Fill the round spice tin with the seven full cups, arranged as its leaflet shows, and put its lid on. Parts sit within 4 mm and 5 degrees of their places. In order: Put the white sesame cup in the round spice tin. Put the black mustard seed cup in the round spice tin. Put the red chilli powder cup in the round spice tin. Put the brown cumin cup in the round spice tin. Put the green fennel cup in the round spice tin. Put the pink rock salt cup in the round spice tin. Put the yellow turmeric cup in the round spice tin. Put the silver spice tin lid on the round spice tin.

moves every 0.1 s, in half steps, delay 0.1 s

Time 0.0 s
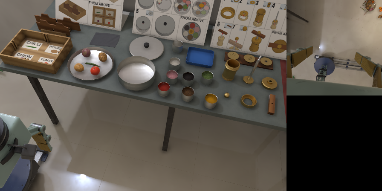C553 R430662300500600500477500403176e373478328

hold
B500505500
B500517500
B501532500
B501543500
B500546499
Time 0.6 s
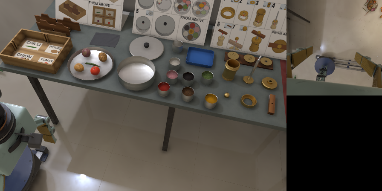C553 R433662312500600501477501403176e376478339

B500540499
B501526500
hold
hold
hold
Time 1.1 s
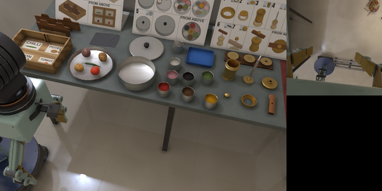C553 R436662323500600499477499403176e379478351

hold
hold
R502500504500500500460
R518506525500496500460
R536514549500492500460
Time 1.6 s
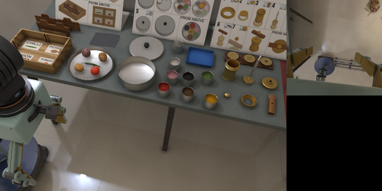C553 R437662325500600500478500402165e380478351

R552520570500488500460
R560522582500486500460
R563524588499486498460
R563524588501486497460
R563522588503486497460
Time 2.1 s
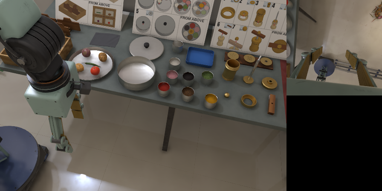C553 R453668346499600499490499401093e393484364

R565524587504486498460
R565524587504488498460
R565524587503488497460
R563522588503488497460
R564524590503488497472
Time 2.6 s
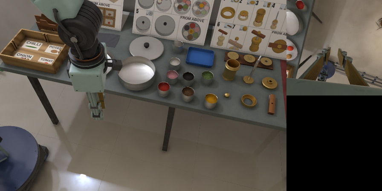C553 R468674367499600499501499400028e402491376

R565524589503490497500
R565524587503490497500
R565524587503490497500
R565526587503490497500
R563524588503490497500
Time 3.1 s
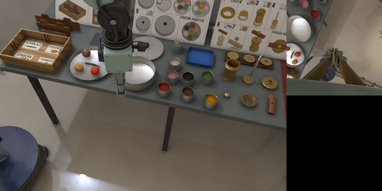C553 R486681394499600499511499401004e415503394

R565522587503492497500
R565524587503492497500
R565524587503492497500
R565524587503492497500
R565524587503494497500
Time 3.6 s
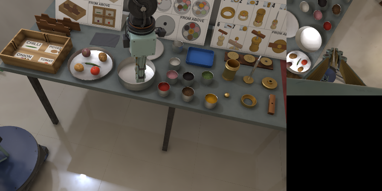C553 R501687415498600499518500402004e422514406

R565524587502494495500
R565524587502494495500
R565526587503494497500
R567526588503494497500
R566526586502494495500
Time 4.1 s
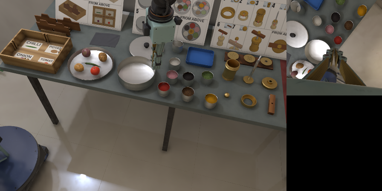C553 R520694441498600499524500403004e432534423

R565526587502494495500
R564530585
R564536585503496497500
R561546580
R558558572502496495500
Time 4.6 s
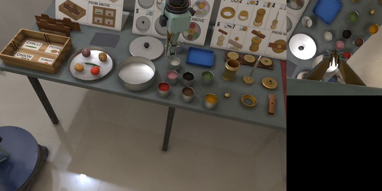C553 R535701462498600499528500404004e437554434

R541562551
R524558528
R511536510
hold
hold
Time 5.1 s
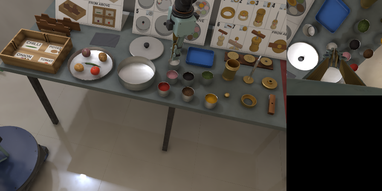C553 R542714472499600499529499404004e441577441

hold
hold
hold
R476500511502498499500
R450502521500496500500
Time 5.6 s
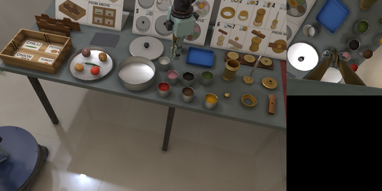C553 R540714472500600500530500405004e441573441

R440500523500496500500
R449502519500496500500
R469502510
hold
hold
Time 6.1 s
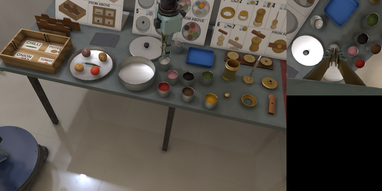C553 R530714476501600500532500405004e437562445

hold
R498524501
R496550500
R497556499
R500536500500500500529
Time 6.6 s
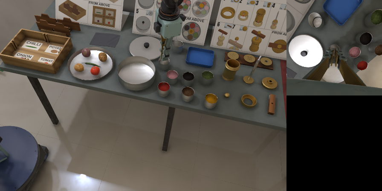C553 R529722476500600500532500405004e438568445

R500518500
R500512500
R500504500
hold
hold
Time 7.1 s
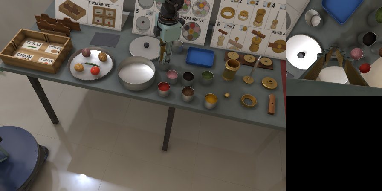C553 R529725476500600500532500405031e439571445

hold
hold
R500470500
R499438498
R492412493
R483414482500502500500
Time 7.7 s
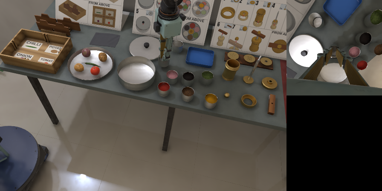C553 R529714476501600500532500405031e437561444

R458444458
R434474434499504503500
R424496421499506503500
R423498419499508503500
R421498420500508504500
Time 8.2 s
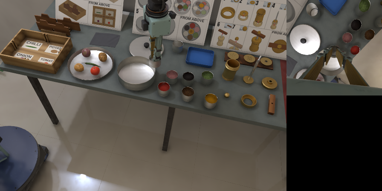C553 R515706461502600501529500404031e432542437

R424504423498508505500
R437508435498506505500
R454512453498504505500
R475512474
hold
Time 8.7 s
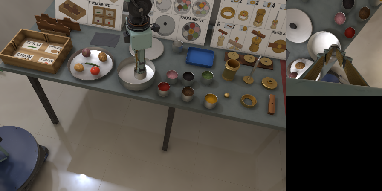C553 R499708444502600501524501403031e428529427

R500500500
hold
hold
hold
R501518502
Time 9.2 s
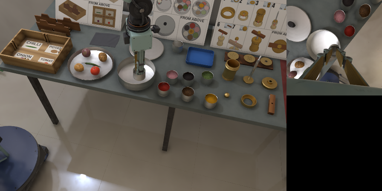C553 R498708444500600500524500403031e428530427

R501536502
R502552499
R502552499
R500546500
R498538501500500500490
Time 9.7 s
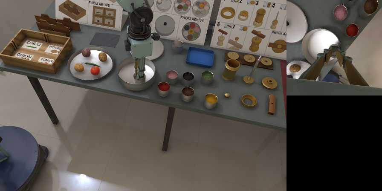C553 R499720444499600500524500403031e433539428

R498522501499500498490
R500512500499500498490
R500502500500500500490
R500500500500500500490
R502500499502500499494
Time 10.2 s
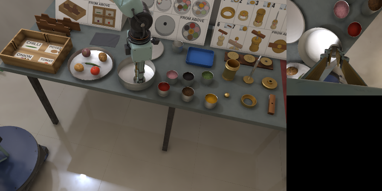C553 R498724444499600500523500403014e434542429

R500500500
hold
hold
hold
hold
R502472499500500500496
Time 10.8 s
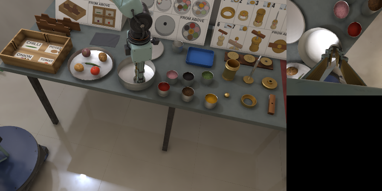C553 R498724444500600500523500403011e434541428

R509446500
R539440504
R574458508498502501500
R596480508
R602490510500502500500
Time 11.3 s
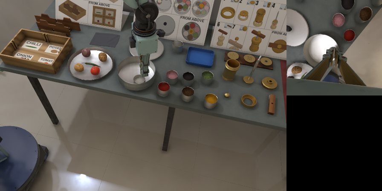C553 R507713445500600500523500403005e433538428

R604500509
R604504509501502497500
R604502509
R604504509
R594506507
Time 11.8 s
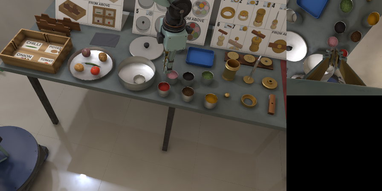C553 R536711448498600500522500402005e442565427

R587508506
R578510506501502493500
R570514507
R549516506
R525514502500500496500
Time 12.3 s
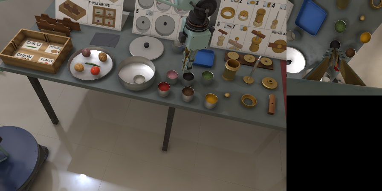C553 R556712450498600500521500402005e447594427

R509506500
hold
hold
R503524501
R503548501
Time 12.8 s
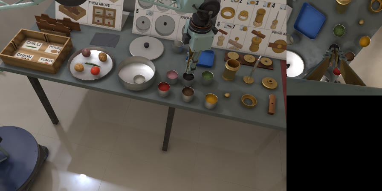C553 R558714450500600500521500402005e447595427

R502558499
R500540500500500500529
R503520501
R500512500
R500504500
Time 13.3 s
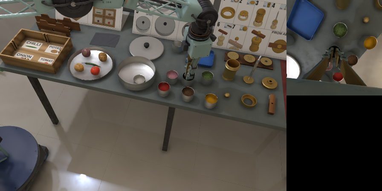C553 R558724450499600500521500402015e448606427

hold
R500500500500500500497
R500500500
hold
hold
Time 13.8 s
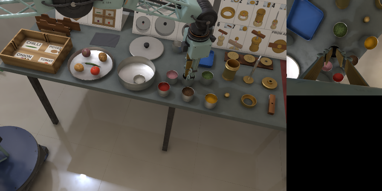C553 R558724450500600500521500402031e448605427

hold
hold
R500472500
R498442501
R488418499
R475420498500500500500
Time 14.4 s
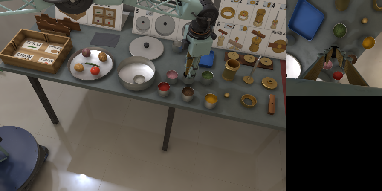C553 R558717450500600500521500402030e447593427

R455442499
R438466500
R427488499499498503500
R412492497
R402492497499498503500
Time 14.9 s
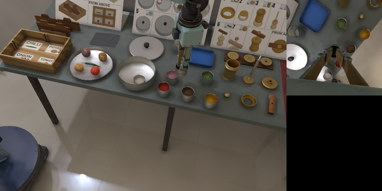C553 R543707450502600500522500402030e441560428

R399496496500498504500
R397498497
R400498498500498504500
R398498499498496505500
R400498498499496507500
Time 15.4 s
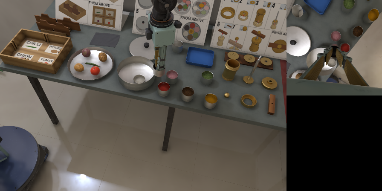C553 R516706449503600501523500403030e431536429

R400502498
R400502498499498507500
R404504498498496505500
R422510499
R444514497
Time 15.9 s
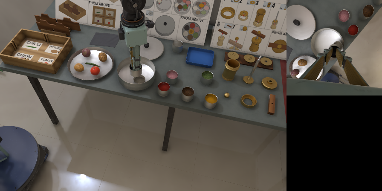C553 R489707448503600500526499403030e424523431

R473510499
hold
hold
R500500500500500504500
hold
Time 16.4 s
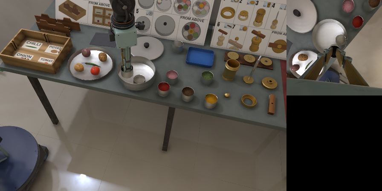C553 R484708448500600500526499404030e424523431

hold
R500518500
R500538500
R500554500
R500554500
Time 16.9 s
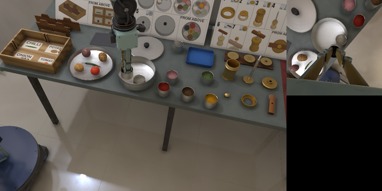C553 R484712448499600500526500404030e425526432

R500546500
R500536500501500497490
R500520500501500497490
R500510500502500499490
R500504500500500500490
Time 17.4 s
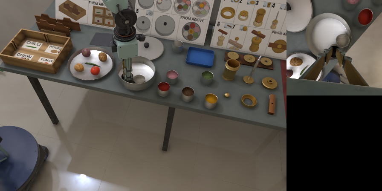C553 R484723448500600500526500404022e430535433

R500502500500500500490
hold
hold
hold
hold
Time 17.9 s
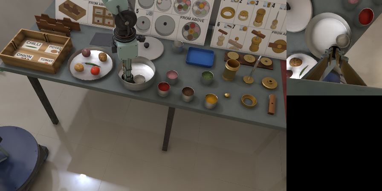C553 R484724448500600500526500404013e430535433

R502474499499500498494
R508448498
R534440488500502500500
R565456479501504502500
R584478472501506502500
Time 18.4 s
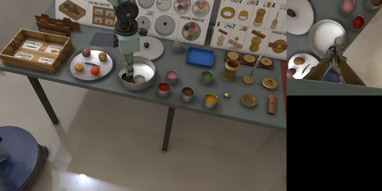C553 R491713445500600500525500403004e428530429

R589490470500508500500
R593500468500506500500
R594502470499506498500
R591502469499506498500
R590506471500506496500
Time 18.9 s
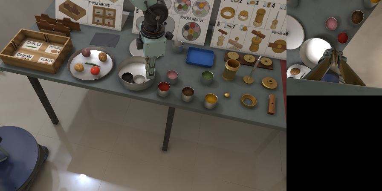C553 R515711438498600500519500402004e436542422

R576512474500506496500
R555514481
R531510490
hold
hold
